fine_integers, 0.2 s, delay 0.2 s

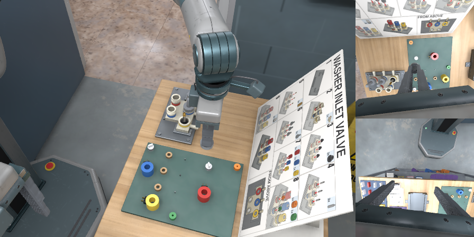R 475 -278 238, 0 0 -100, 0 100 0, 128. L 677 113 131, 1 0 -100, 19 -98 0, 13. Camera 777 -346 776, -23 59 -78, 93 36 0
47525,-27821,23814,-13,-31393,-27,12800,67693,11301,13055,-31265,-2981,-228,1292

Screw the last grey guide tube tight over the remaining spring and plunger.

47523,-27791,23812,-7,-31396,-17,12800,61909,17528,13128,-26765,-16385,-71,0
